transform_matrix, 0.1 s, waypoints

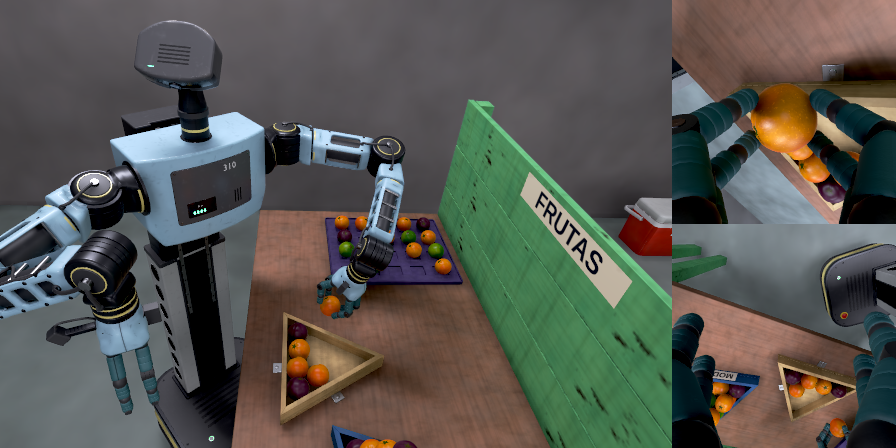R 402 -317 324, 0 0 -100, -96 29 0, 112, tips 19 -66 131, 19 66 131, -19 66 131, -19 -66 131. L 376 162 127, -35 -18 -92, 91 15 -38, 35, tips 19 25 130, 19 -26 131, -19 -26 131, -19 26 131. Base. Camera 891 -398 928, -56 59 -58, 68 73 8
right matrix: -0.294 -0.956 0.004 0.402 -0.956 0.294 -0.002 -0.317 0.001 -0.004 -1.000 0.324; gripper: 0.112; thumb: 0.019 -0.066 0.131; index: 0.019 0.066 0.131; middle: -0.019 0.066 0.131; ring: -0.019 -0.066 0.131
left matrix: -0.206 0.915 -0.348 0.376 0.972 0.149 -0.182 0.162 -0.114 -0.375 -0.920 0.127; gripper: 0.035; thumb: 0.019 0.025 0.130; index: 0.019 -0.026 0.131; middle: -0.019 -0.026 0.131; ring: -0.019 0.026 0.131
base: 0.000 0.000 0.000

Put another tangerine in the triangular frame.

right matrix: -0.298 -0.954 -0.004 0.402 -0.954 0.298 -0.002 -0.317 0.004 0.003 -1.000 0.324
left matrix: -0.241 0.903 -0.355 0.392 0.963 0.179 -0.199 0.104 -0.116 -0.390 -0.913 0.081; gripper: 0.021; thumb: 0.019 0.021 0.129; index: 0.019 -0.017 0.128; middle: -0.019 -0.017 0.128; ring: -0.019 0.016 0.128
base: 0.001 0.000 0.000
